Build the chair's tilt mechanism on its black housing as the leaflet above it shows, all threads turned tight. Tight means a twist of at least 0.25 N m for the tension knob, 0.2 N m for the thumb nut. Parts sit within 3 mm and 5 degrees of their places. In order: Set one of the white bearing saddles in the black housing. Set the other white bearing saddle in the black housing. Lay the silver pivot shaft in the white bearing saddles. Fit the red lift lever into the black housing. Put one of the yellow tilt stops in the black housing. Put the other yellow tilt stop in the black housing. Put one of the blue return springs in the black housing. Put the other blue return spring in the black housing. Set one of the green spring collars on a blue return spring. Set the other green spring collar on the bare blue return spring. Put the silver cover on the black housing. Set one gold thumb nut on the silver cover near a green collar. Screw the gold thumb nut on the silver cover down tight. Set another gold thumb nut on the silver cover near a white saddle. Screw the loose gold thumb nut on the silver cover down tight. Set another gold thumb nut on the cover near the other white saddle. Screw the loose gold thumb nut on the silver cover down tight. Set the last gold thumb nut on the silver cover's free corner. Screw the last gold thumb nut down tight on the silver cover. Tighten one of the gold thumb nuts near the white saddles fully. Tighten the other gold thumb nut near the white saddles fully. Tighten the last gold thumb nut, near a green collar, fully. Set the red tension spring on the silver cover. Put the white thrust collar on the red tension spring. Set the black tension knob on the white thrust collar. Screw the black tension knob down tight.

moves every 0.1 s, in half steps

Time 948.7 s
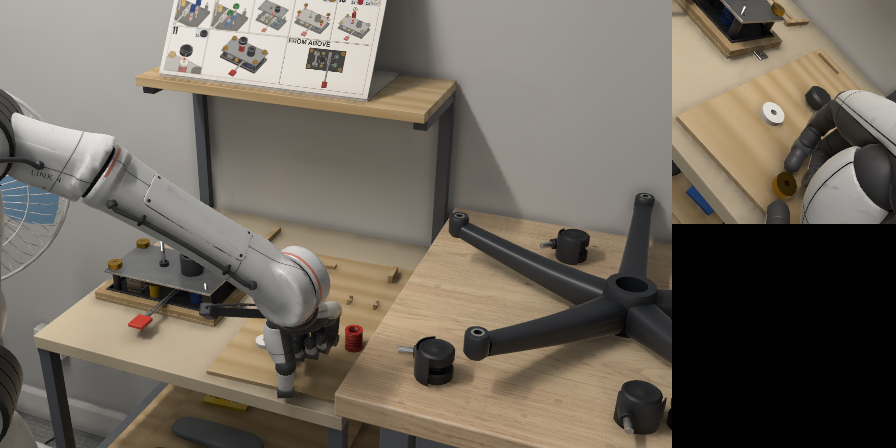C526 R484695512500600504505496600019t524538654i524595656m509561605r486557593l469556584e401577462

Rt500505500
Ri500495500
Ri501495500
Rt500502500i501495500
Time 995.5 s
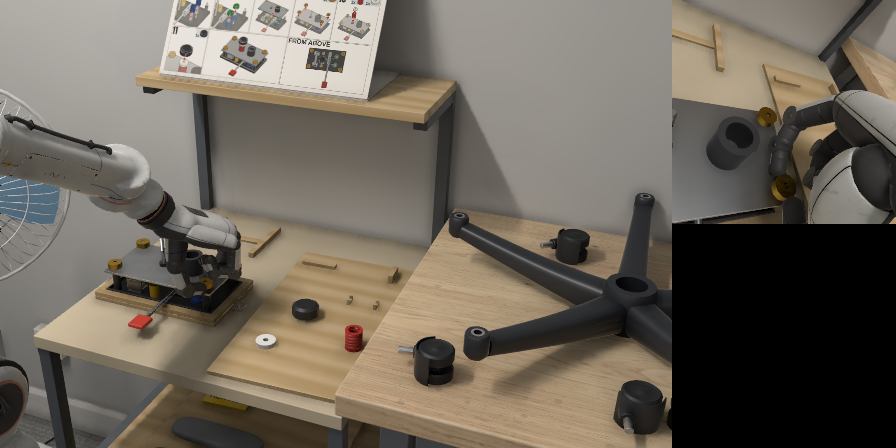C526 R445682559503600503583496556001t510549655i539580656m509563603r486559591l469557582e379576449

Rt505504499i497496499
Rt505503499i496497499
Rt506502498i495498498
Rt508501498i494499498
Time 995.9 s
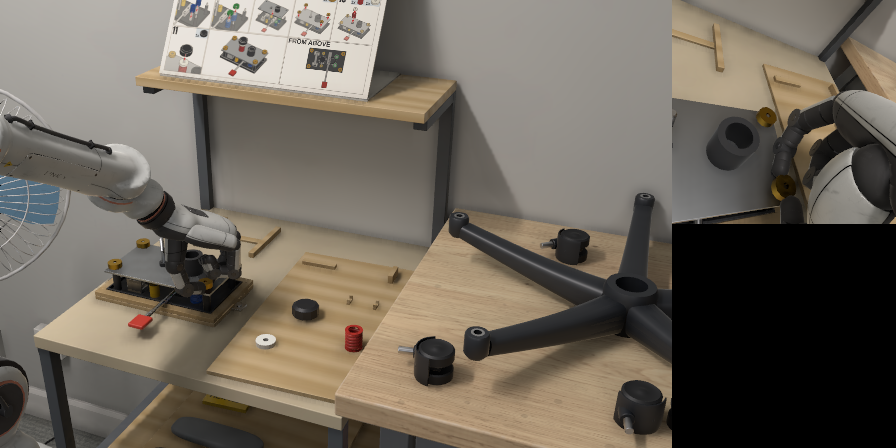C526 R445682559503600503583496556003t513548655i535582657m509563603r486559591l469557582e379576449

Rt509501498i494498498
Rt510502498i494498498
Rt510504498i495497498
Rt509505498i496496498
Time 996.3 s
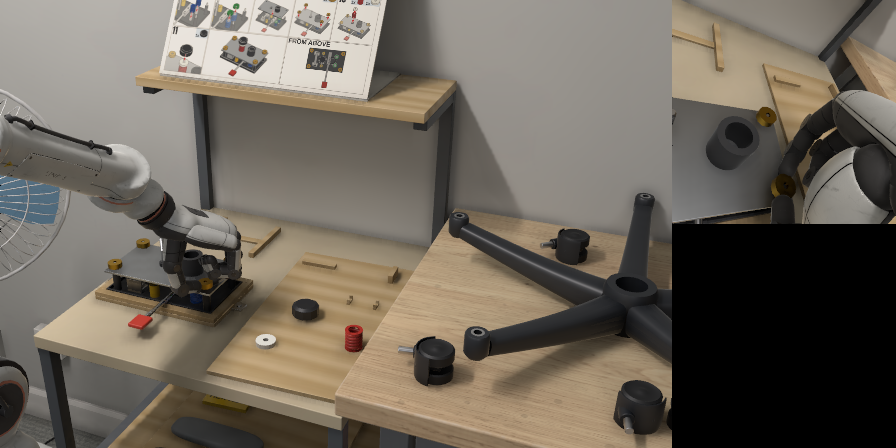C526 R445682559503600503583496556009t522544655i527585657m509563603r486559591l469557582e379576449

hold
Rt503498500i499503500
Rt502495500i499506500
Rt499495500
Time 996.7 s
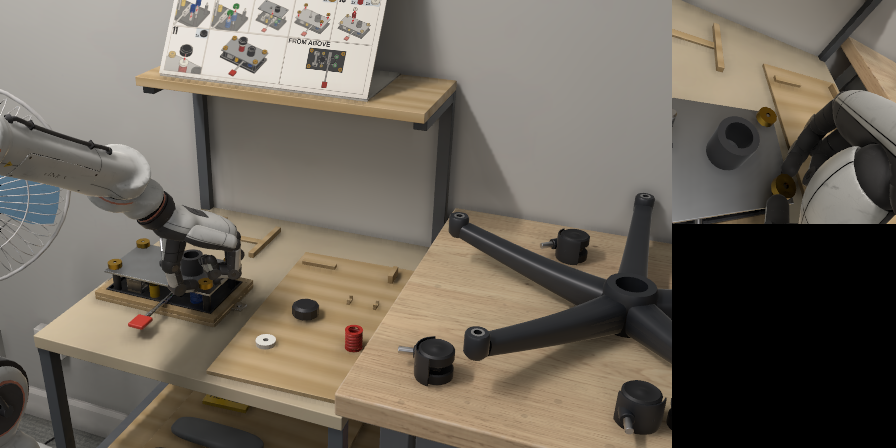C526 R445682559503600503583496556014t526541655i525590657m509563603r486559591l469557582e379576449

Rt493497500i505502500
Rt487501500i512498500
Rt485505500i515495500
Rt488507500i510493500
